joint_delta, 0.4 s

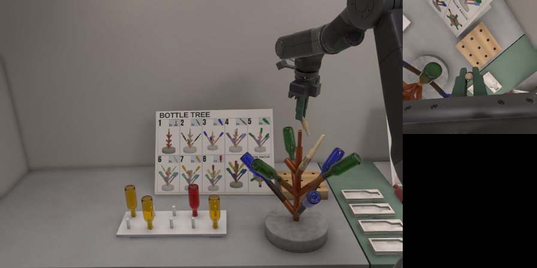R joints 29 40 64 0 67 -33, 559 -355 298, 13 -8 -99, 6 -99 8, 9. Torso joints 491. Base. Camera -10 685 712, 64 -67 -37, -73 -68 -5

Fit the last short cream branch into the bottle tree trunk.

R393450524410645619491 B500500500
